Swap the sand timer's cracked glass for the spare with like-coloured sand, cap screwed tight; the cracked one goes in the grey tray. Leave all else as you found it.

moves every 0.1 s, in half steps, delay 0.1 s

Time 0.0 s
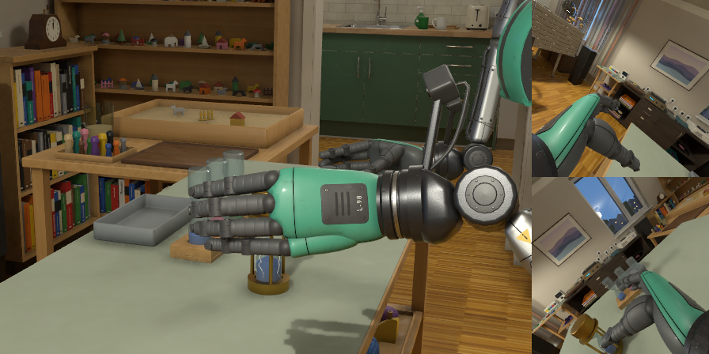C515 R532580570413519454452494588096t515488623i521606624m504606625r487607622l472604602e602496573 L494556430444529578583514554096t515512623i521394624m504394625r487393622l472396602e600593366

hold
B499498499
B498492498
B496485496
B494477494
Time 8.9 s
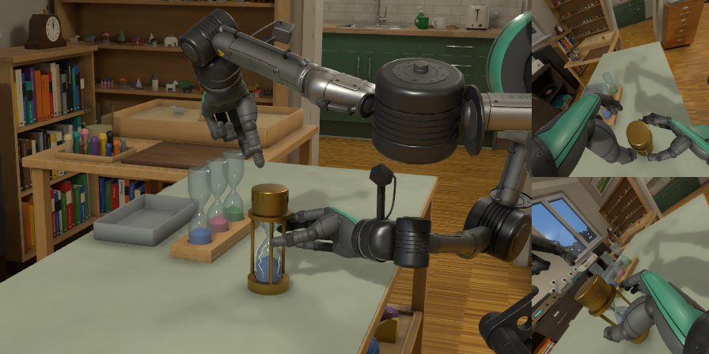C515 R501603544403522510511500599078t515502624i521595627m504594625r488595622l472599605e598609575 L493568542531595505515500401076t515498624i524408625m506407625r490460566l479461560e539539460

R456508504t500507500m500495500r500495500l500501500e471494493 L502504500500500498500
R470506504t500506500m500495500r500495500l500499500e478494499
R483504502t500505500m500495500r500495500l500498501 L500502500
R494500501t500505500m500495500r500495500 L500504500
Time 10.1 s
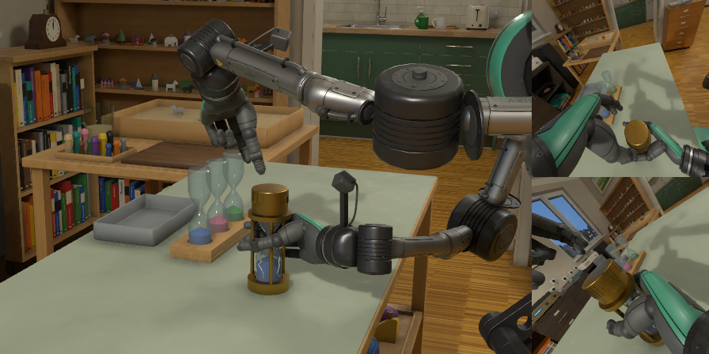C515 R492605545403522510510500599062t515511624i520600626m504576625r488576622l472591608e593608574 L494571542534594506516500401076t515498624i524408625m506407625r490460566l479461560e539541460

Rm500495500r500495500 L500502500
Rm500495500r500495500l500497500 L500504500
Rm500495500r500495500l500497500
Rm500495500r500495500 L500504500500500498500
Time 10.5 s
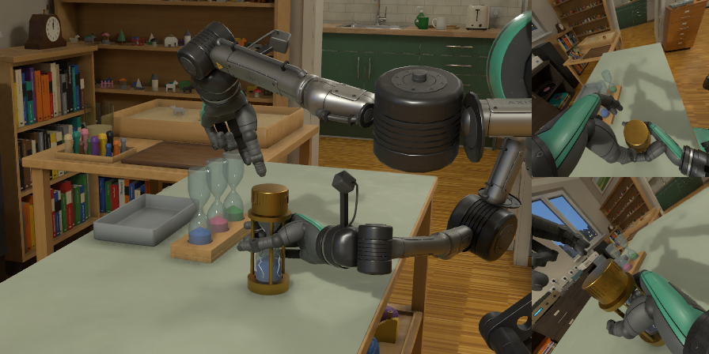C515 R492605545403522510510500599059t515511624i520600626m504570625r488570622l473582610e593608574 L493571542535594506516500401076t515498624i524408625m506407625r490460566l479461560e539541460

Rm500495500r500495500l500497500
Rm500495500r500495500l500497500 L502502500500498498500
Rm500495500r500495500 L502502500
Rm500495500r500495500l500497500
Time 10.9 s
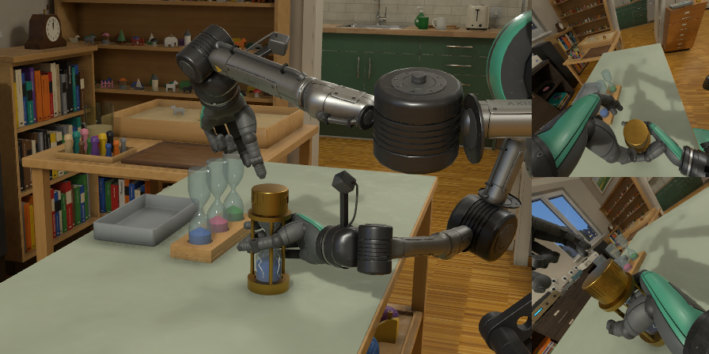C515 R492605545403522510510500599057t515511624i520600626m504565625r488565622l473579610e593608574 L494572542536593507517501401076t515498624i524408625m506407625r490460566l479461560e539542460

Rm500495500r500495500l500497500 L500502500
Rm500495500r500499500 L500502500
Rm500495500l500497500 L500502500498500498500
Rm500495500l500497500 L500502500
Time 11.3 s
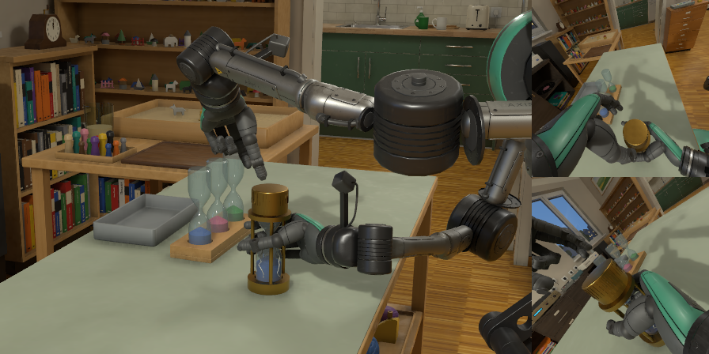C515 R492605545403522510510500599053t515511624i520600626m504558625r488561622l473576610e593608574 L494573543536593507517500402076t515498624i524408625m506407625r490460566l479461560e539542461

Rm500495500 L502502500
Rt500503501r500503500l500501500
Rt500511499i500499500m500498498r500513500l500503500
Rt501520498i500495501m500497497 L500500500
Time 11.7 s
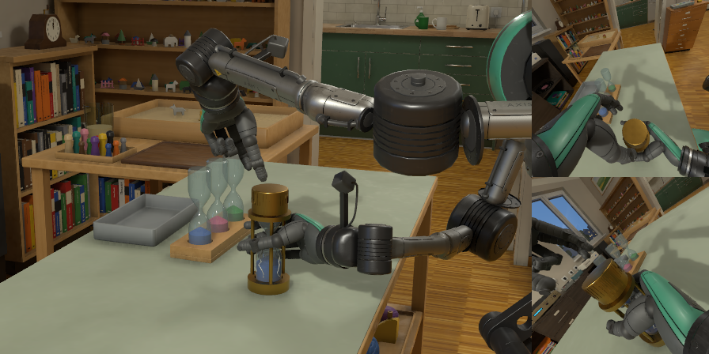C515 R492605545403522510510500599051t515512624i520600626m504554626r488563622l472574610e593608574 L494573543537593506517500401076t515498624i524408625m506407625r490460566l479461560e539542461

Rt501524496i500492502m500494496
Rt501517497m500493496 L500500500
Rt501512498i500494500m501488496r500496499l500496500
Rm501487495r500496499
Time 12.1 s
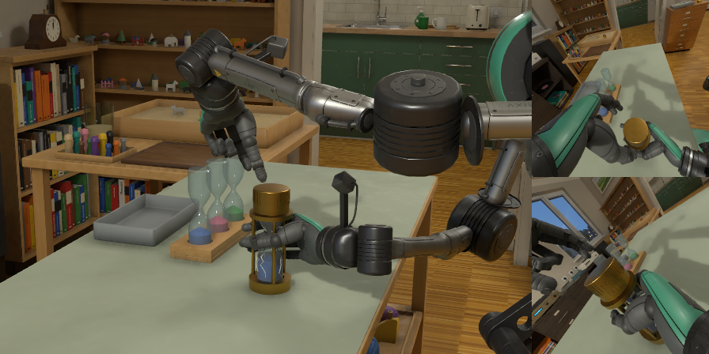C515 R492605545403522510510500599028t516530622i520591628m504554625r488574622l472576610e593608573 L494573542537593506517500402076t515498624i524408625m506407625r490460566l479461560e539542461

Rt500508499i500494499m501487495l500499500
Rt500508499m500486494r500498500l500500499
Rt500509498i500498499r500498500
hold
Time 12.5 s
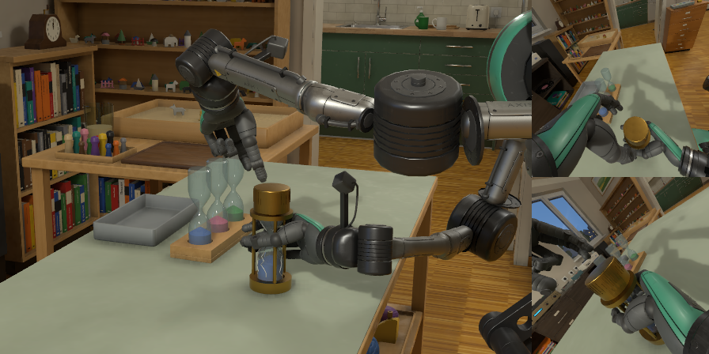C515 R492605545403522510511499599021t516532622i520584627m506550625r488570621l472574609e593608574 L494573542537593506517500402076t515498624i524408625m506407625r490460566l479461560e539542461

Rt500506499m497492496r500498500l500498500 L502498502
hold
Rt501507499i500499500m498489494r500498500
Rm500487492r500498500
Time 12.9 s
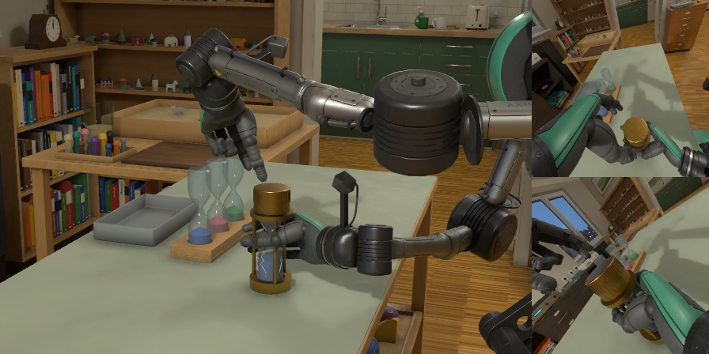C515 R492605545403522510511500599020t515533621i520584627m505550626r488568621l472572609e593608574 L494573543537593506517500401076t515498624i524408625m506407625r490460566l479461560e539542461

hold
Rt500507499i500501500m497490495r500498500l501499500
hold
hold
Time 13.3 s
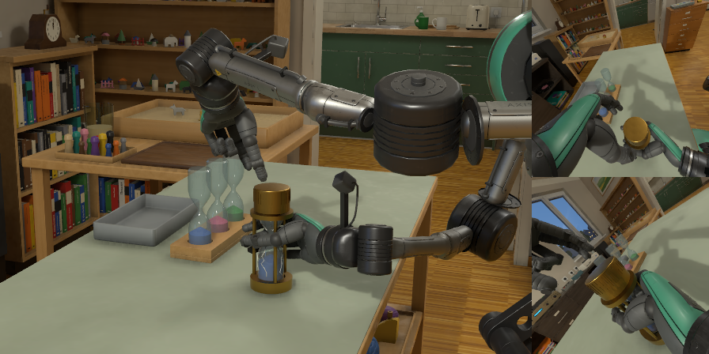C515 R492605545403522510510499599019t516533622i520584627m505550625r488566621l472572609e593608574 L494573543537593506517500401076t515498624i524408625m506407625r490460566l479461560e539542461

Rr500501500
hold
L502504500t500494500i500505500m500505500
L510510502
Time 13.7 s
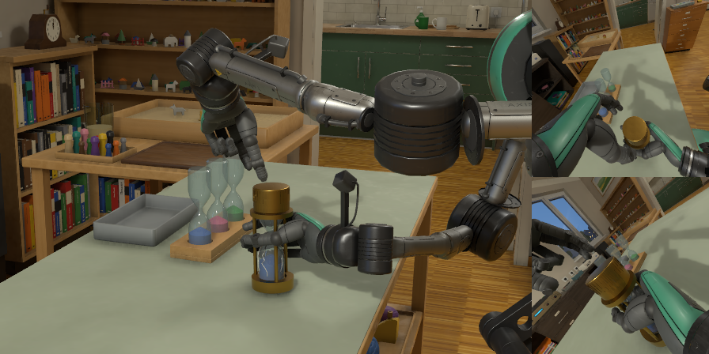C515 R492604545403522510510499599020t516532622i520585627m502550626r488566621l473571609e593608574 L494573543537593506517500401076t515498624i524408625m506407625r490460566l479461560e539543461

Ri500499500m503489493r500499500l499500500 L516520504t500494500i500505500m500505500
L518532504t500495500i500505500m500505500
L518538504t500495500i500505500m500505500
Rt499506499r500501500l500499500 L516534504t500495500i500505500m501505500
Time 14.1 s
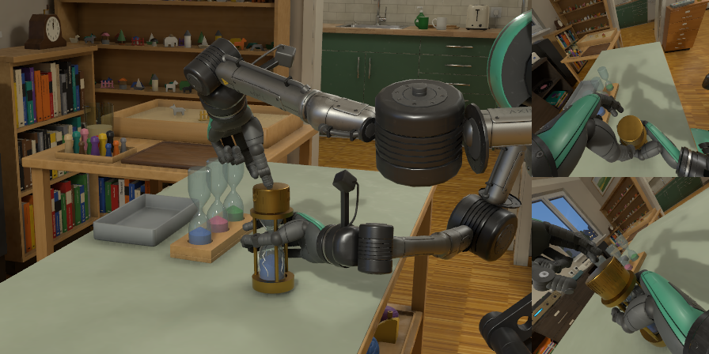C515 R492605545403522510510499599020t516532622i520584627m503549625r488566621l473571609e593608574 L497578543537593506517500402064t515492624i524414625m506413625r490460566l479461560e539546458

L512526503t500495500i500505500m501505500
L508516502t500496500i500501500m500505500
L504510501t500496500i500499500m500505500
Rr500499500 Lt500495500i500503500m500503500
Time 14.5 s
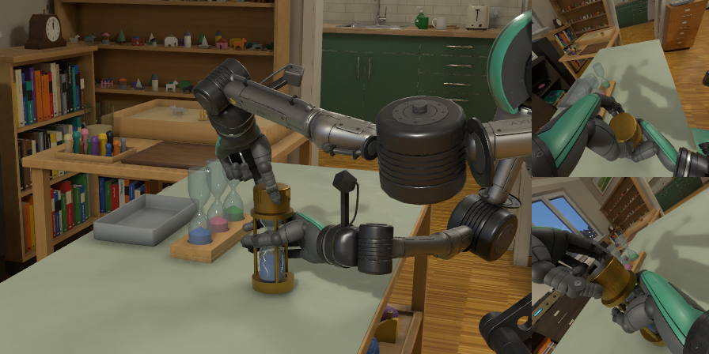C515 R492605545403522510511499599020t515532622i520584627m503549625r488567621l472571609e593608574 L499583544537593506517500402053t515487624i524418625m506419625r490460566l479461560e540549456

R498502502498500500500 Lt501479497i499512499m500510498r500500498l500500498
Lt502464491i498519497m499517495r500500497l501500497
Lt503460488i498520497m499520494
Lt503459487i498522496m499522494r500500497l501499497
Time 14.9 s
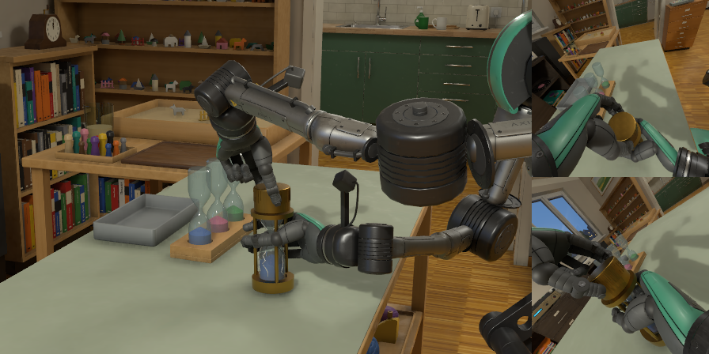C515 R492605545403522511511500599020t515532622i520584627m503549625r488566621l472571609e593608573 L500584544537593506517500402049t515484624i524421625m506420625r490460564l479461558e540549456

Lr500500497
L500500502502498500500l500500498
L500500502502494500500r500500497l500500498
L500502500500486500500
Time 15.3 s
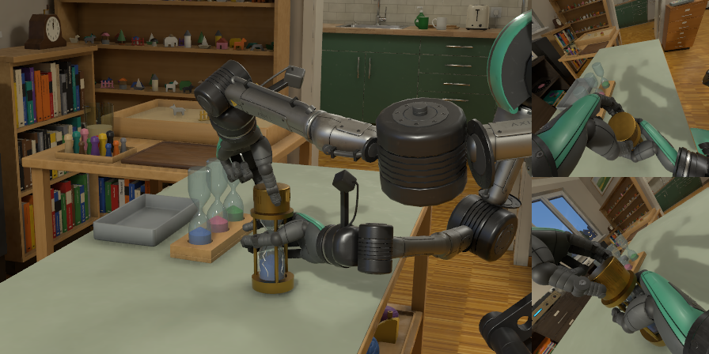C515 R492605545403522510511500599019t515532622i520584627m503549625r488566621l472571609e593608573 L500584544537593507518500402048t515484624i524421626m506420625r490460561l479460555e540550455

Rt499505499m502490495r500501500l499499500 L500502500500476500500t504459486r500499497l500499498e502498466
L500502498500462500500
L499502496502444500500
Rm497493496r500499500l500499500 L501502496502432500500t508459487m499522493r499499498l500499498
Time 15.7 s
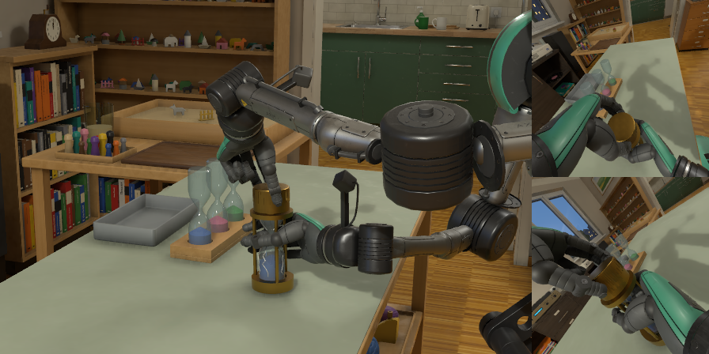C515 R492605545403522510510500599020t515532622i520584627m507548625r488566621l472571609e593608574 L500584544535593512534499406048t511484624i524422626m506420626r490459558l479460553e540549449

Rt501507499m497495497l501499500 L501502496502424500500e507470440
Rm498491495 L503502497502418500500t509458486e506470456
Rm500488493r500501500 L505502497500418500500
L504500499500418500500
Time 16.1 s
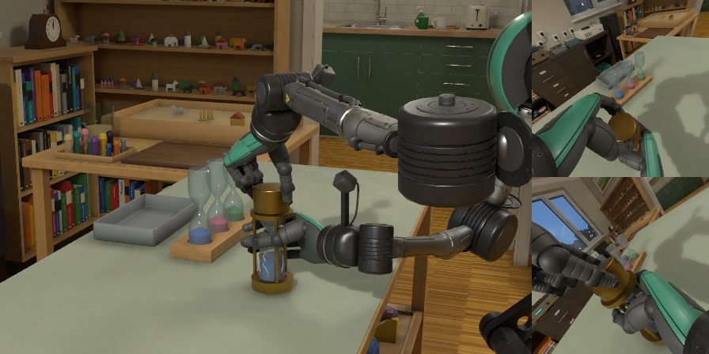C515 R492605545403522510510500599020t515531622i521584627m506549625r488565621l472570609e593608574 L500584543521593531582500443048t515485624i524422626m506421625r490458556l478459551e542544436

L504500499500412500500
Rm499491495r500499500 L506498501500404500500
L505498503500400502500
L505498503500400502500e487498595
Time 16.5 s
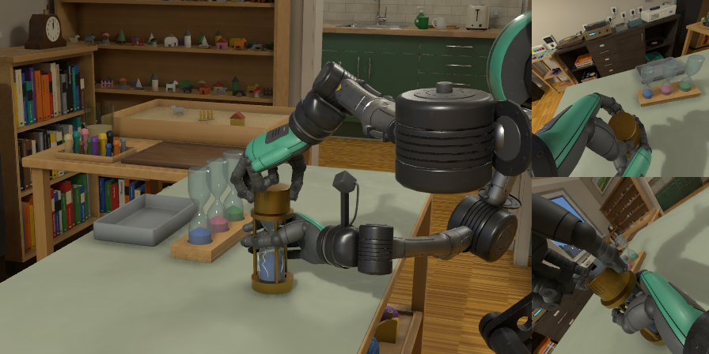C515 R492605545403522510511500599020t515531622i521584627m506548625r488566621l472570609e593608574 L500584543501593538600500497048t516485624i524422626m506421625r490458556l478459551e541542440

Rm499490494r500501500 L505496503500406500500
L505496503500416500500
L505496503498438500500e503500577
R500502502m501491495r500499500 L504496501498470500500
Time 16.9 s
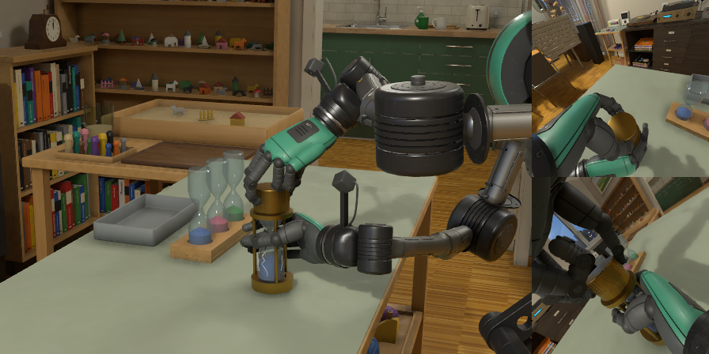C515 R492605545403522511511500599020t515531622i521584627m504548625r488566621l472570609e593608573 L500584544474592529575500566048t516485624i524422626m506421625r490458556l478459551e539543464

hold
Rm500490494
Rt501506499m498491495r500501500l501499500
R500498500m497493496l501500500 L502496500t501478496i499511499m500511498r500499500
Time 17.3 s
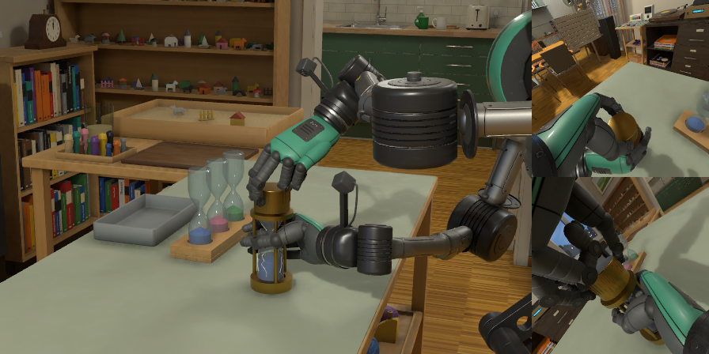C515 R492605545403522510511500599020t515531622i521584627m508548625r488565621l473570609e593608574 L500584543472593526570501571048t516485624i524422626m506421625r490458556l478459551e539543465

Lt500501500i500501500m500501500r500500499
R500498498500496500500t502506499m498490494r500499500 L502498500500504498500i500499500m500499500r500501500
R500500498500494500500 L502498498500508498500t500501500i500498500m500498500r500501500
R500502498498482500500 L500500498500520500500t500501500i500498500m500498500
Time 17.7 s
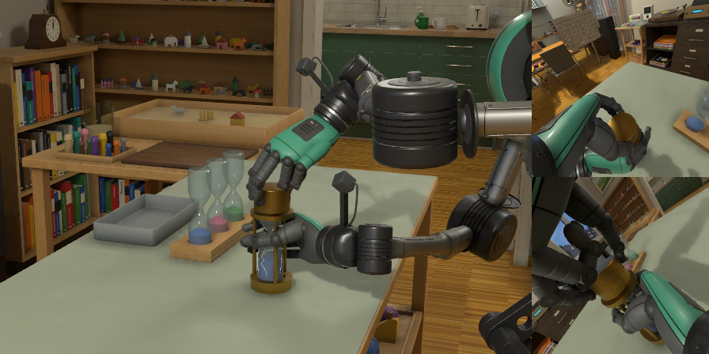C515 R492605545403522509509499600020t516532622i521584627m502549625r488566621l473571609e593608575 L500584544473593527571500570053t516488625i524420626m506420625r490459556l478459551e539543464

R501502496498466498500t501506500m503494497r500501500 L498500498500538500500t500502500i500498500m500497500r500499500
R502504492498446498500t500506500m503491496 L497502497500562498500t500508499i500492499m500492500r500501502l500500502
R504504491498424500500m503489494e533466635 L494502499500584498500t500506500i500493500m500494500r500501506l500501503e503496404
R507504489500412500500t499506499r500499500l499500500e526438658 L494502499500596498500t499503500i500496500m501498500r500501505l501502506
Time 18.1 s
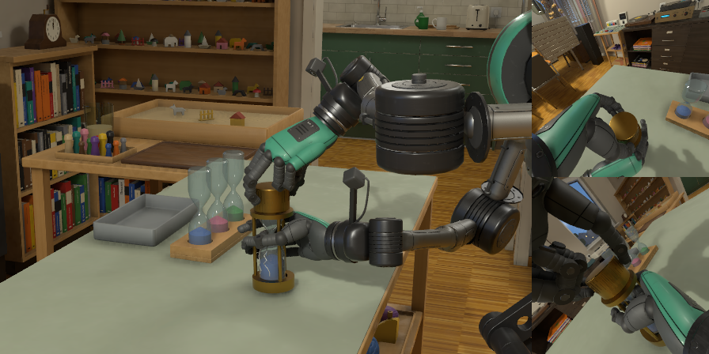C515 R492605542405522479479499598021t517531622i521584627m504549626r487567621l474571609e599605594 L500584543485593534591500540063t516492624i524415625m506414625r490459557l478459552e539542450

R507502485500410500500 L492500498500598498500t499499500i500501500m501502500l501502505
R512504484498414498500m503494497 L492500498502594498500i500503500r500499504l500500503
R515504489499420496500 L494502499502588498500t500498500l500500502e511502461
R514504491499424496500m503491495l500499500 L494500501502584498500l500500502
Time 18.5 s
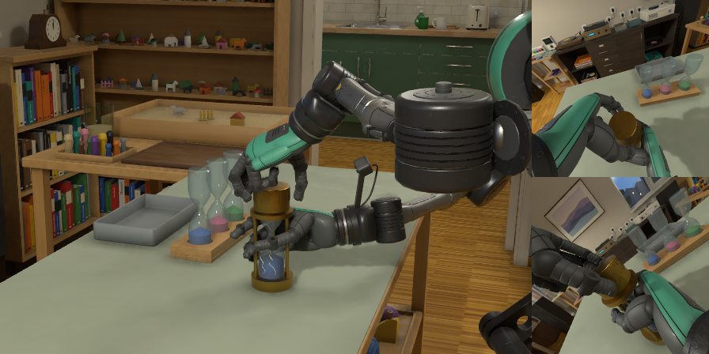C515 R495605538435522427425498566021t516531622i521584627m503550626r487566621l473572609e601587621 L500584543511593535596500471064t515493624i524414626m507414625r490459563l478460557e542543436

R513502495498428498500m502486492r500501500 L493498503502580498500r500500502
R513502497498430498500 L495500503502578498500
R513502499500426498500 L495500505500580498500r500501501
R516504502501422496500m502491495e464506488 L495500505500588500500e487514577
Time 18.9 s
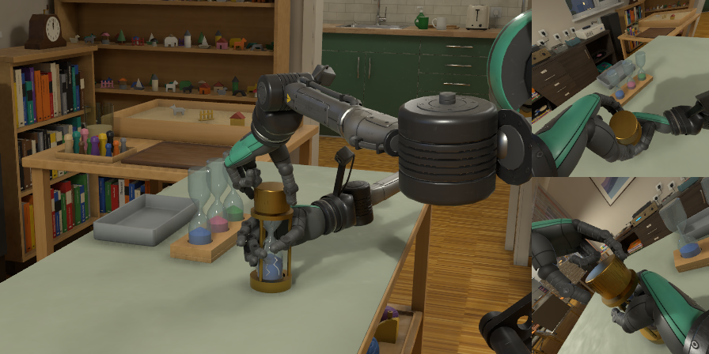C515 R499605536482522404402499518020t515531622i521584627m503550625r487567621l473571609e597579626 L500584543530593523563500422062t515492624i524414626m507414625r490459565l478461559e541547442

R516504504501422496500e446510477 L497500505500588500500
R515504505501426496500t500506499m502489495r500499500 L499498506502582500500
R511502505500446498500t499506499m501487493 L501498504502560500500
R506502501500474498500 L502498500500528500500
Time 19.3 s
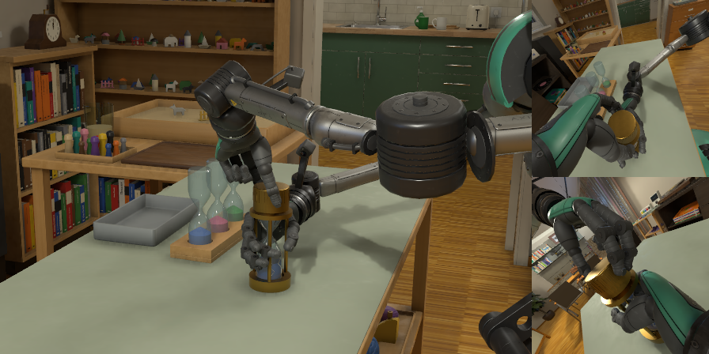C515 R504605537534522409406499465021t516531622i521584627m505550625r487566621l473572609e586581620 L499584544538593503506500400063t515492624i524414626m507414625r490460566l478461559e540547463

L500498498
Rm502493497r500501500
L498500498500500500500
R500504498502500498500m503489494l499499500 Lm499502500
